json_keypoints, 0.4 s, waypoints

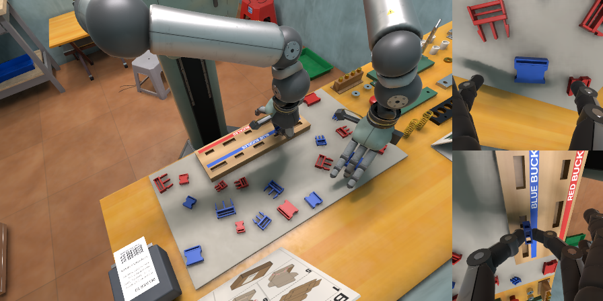R 457 68 74, -28 13 -95, -96 -5 28, 3, tips 0 -11 144, 23 78 145, 0 10 146, -23 79 145. L 651 196 56, 0 1 -100, -29 96 1, 119, tips 0 69 146, 23 -100 132, 0 -67 147, -23 -100 132. Base. Camera 841 -244 646, -56 20 -80, 48 87 -12
{"right": {"points": [490.9, 51.9, 187.7, 468.4, 68.2, 70.4, 446.3, 67.2, 76.7], "thumb": [0.0, -10.6, 143.8], "index": [23.0, 77.7, 144.7], "middle": [0.0, 10.1, 146.3], "ring": [-23.0, 79.0, 145.0]}, "left": {"points": [650.6, 194.1, 175.9, 630.7, 261.9, 56.7, 671.4, 129.5, 55.1], "thumb": [0.0, 69.5, 145.8], "index": [23.0, -99.5, 131.9], "middle": [0.0, -66.8, 147.3], "ring": [-23.0, -100.0, 131.6]}, "base": [0.0, 0.0, 0.000]}

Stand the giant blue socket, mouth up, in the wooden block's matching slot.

{"right": {"points": [494.9, 51.2, 173.9, 467.7, 66.6, 57.6, 448.7, 65.5, 63.7], "thumb": [0.0, 17.6, 126.1], "middle": [0.0, -34.1, 112.4], "ring": [-23.0, 78.6, 145.2]}, "left": {"points": [650.6, 194.2, 175.8, 634.7, 248.9, 56.5, 667.4, 142.7, 55.2], "thumb": [0.0, 56.5, 145.4], "index": [23.0, -102.6, 129.1], "middle": [0.0, -49.4, 146.7], "ring": [-23.0, -102.6, 129.0]}}
